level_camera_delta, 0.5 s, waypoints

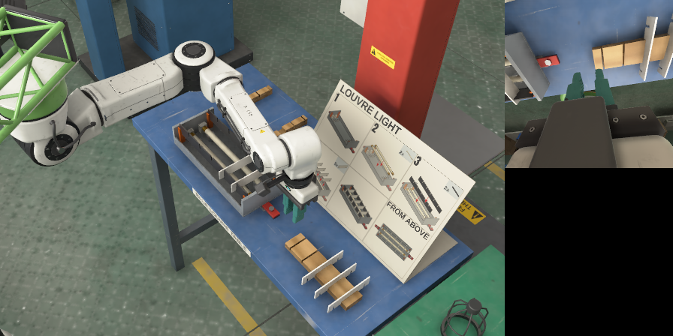R 92 1137 869, -1 100 0, 60 1 -80, 22. Base. Camera 2061, 0 75 66, 100 1 0

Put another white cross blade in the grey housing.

R563520407500500499500 B500500500
